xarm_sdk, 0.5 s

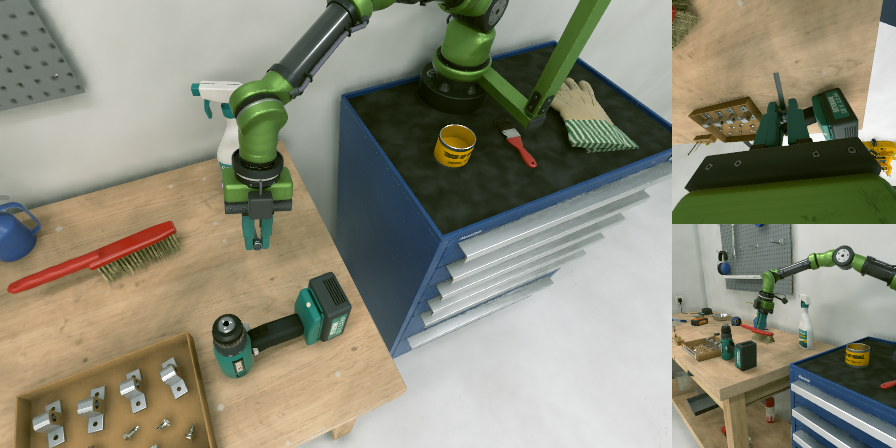R 583 282 153, 22 18 -96, -97 18 -19, 15. Camera 604 630 668, -24 -52 -82, -92 40 2
arm.set_servo_cartesian([582.9, 281.8, 153.5, -169.0, 12.5, -98.1])
arm.set_gripper_position(133)

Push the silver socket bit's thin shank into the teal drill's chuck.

arm.set_servo_cartesian([603.3, 340.4, 230.7, -166.6, 31.5, -105.8])
arm.set_gripper_position(0)
